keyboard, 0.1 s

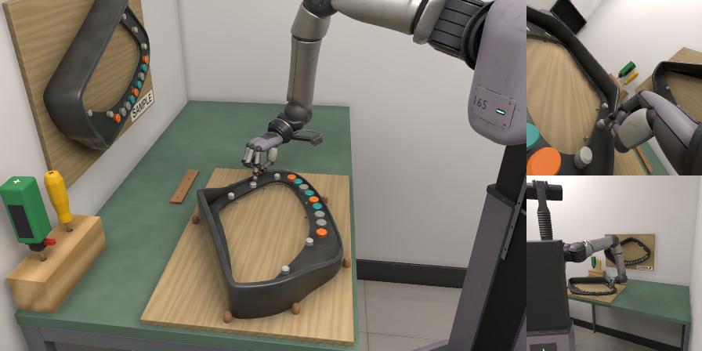R -27 534 945, -29 88 -38, -67 -47 -57, 0, tips 18 37 68, 15 40 104, 5 37 62, -8 34 56. Base. Camera 583, -1 49 87, 100 1 0

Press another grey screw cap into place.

> d16 r2 w9 index 0 2 0
